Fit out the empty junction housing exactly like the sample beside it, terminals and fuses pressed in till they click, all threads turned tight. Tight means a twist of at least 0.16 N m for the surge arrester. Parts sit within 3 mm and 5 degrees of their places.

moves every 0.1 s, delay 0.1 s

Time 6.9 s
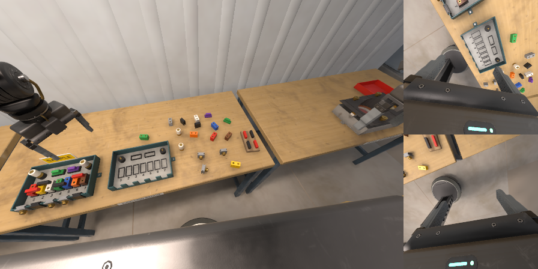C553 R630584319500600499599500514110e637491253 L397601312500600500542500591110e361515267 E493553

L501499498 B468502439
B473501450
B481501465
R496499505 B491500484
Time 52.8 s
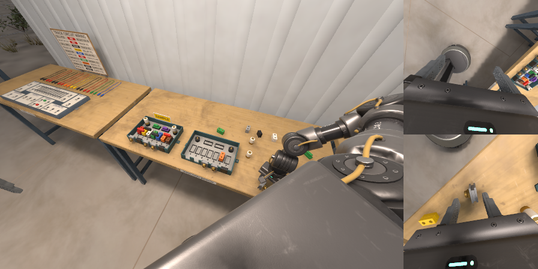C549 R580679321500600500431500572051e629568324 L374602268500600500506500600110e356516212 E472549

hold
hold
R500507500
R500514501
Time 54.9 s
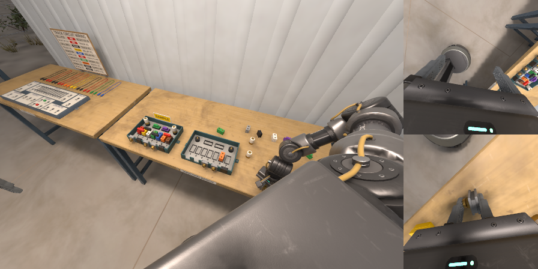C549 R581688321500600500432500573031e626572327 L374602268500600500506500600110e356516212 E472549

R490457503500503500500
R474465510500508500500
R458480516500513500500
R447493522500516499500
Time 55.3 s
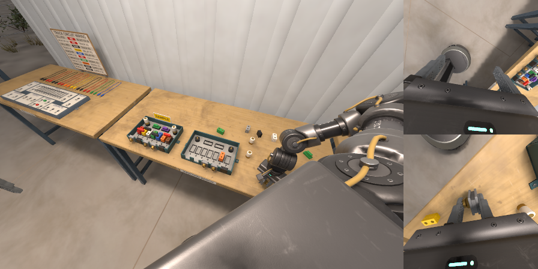C548 R574674324499600501437499578031e623569331 L374602268500600500506500600110e355517213 E472549

R444498523500517499500e447514545
R443500523500518500500e442510542
R444500521500518500500e443508536
R445499520500517500500
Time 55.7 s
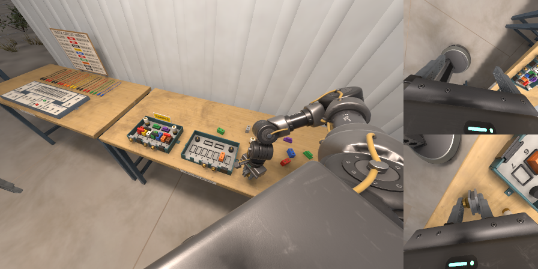C549 R552673332500600500457500590031e602574346 L374602268500600500506500600110e356516211 E472549

R444499521500517500500
R444500522500517500500
R445500522500517500500
R445500522500517501500
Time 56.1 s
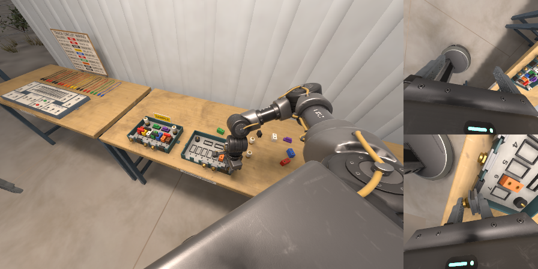C549 R530673340500600500479500598031e580577355 L374602268500600500506500600110e356517212 E472549

R445499522501518501500
R445499521501518500500e447502508
R446499520500517500500e447501505
R445500521500517500500e448501502
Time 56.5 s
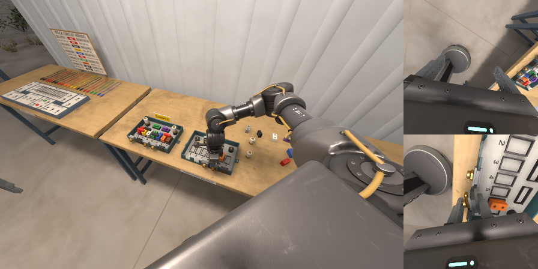C549 R509673349500600500503500600031e560578358 L374602268500600500506500600110e356517212 E472549

R445500522500517501500e448501499
R446500522501516501500
R450500520501515500500
R462504514501512500500
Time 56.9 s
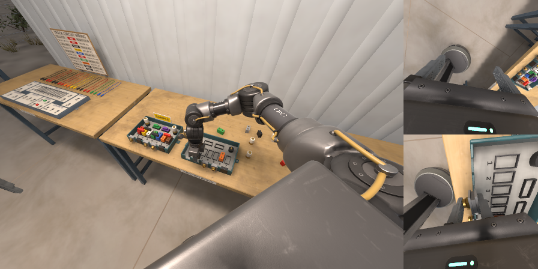C549 R487673357500600500525500597031e540579356 L374602268500600500506500600110e356517212 E472549

R476507509500509500500
R489507505
R495503503
R499501501
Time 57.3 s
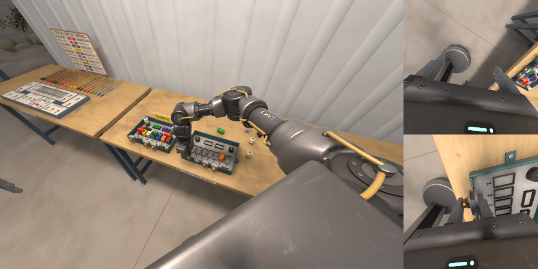C549 R478675360500600500536500593031e533581354 L374602268500600500506500600110e356517212 E472549

hold
hold
hold
R500502500
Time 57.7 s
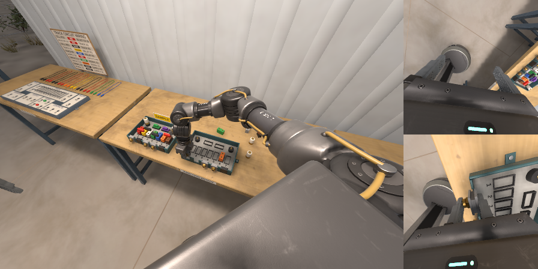C549 R478676360500600500535500594031e532581354 L374602268500600500506500600110e356517212 E472549

R501505501
R501507500
R501508500
R500509500
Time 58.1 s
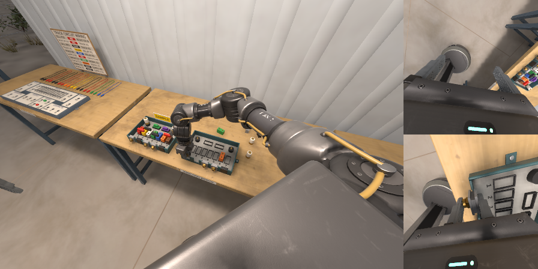C549 R478678361500600500535500594031e532582353 L374602268500600500506500600110e356517212 E472549

R500510500
R500507500
hold
hold
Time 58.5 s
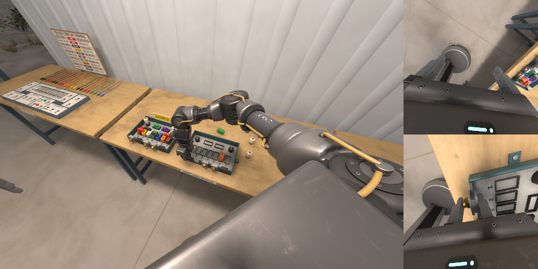C549 R478681361500600500535500594031e531584353 L374602268500600500506500600110e356517212 E472549

hold
R500507500
R500514500
R500517499
R501514500
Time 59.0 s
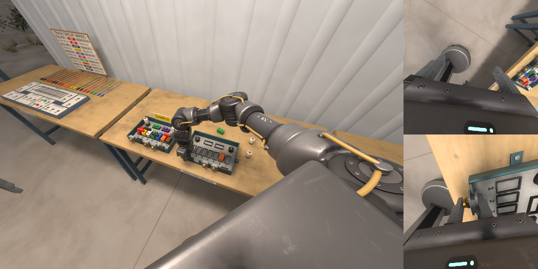C549 R478684361500600500535500594031e530587352 L374602268500600500506500600110e356517212 E472549

R500509500
hold
hold
hold
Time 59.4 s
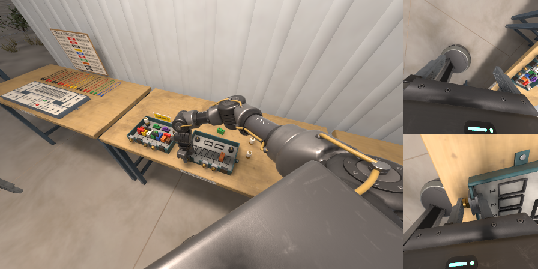C548 R478687361500600500535500594031e530588351 L374602268500600500506500600110e356517212 E472549

R500502500500500500511
hold
hold
hold
R500498500
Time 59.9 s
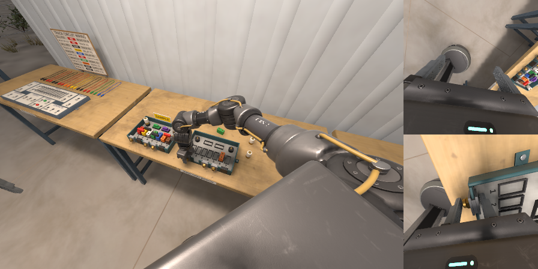C549 R478688361500600500535500594042e530588351 L374602268500600500506500600110e356517212 E472549

R501489500
R501478500
R500466499
R500458500e508475510
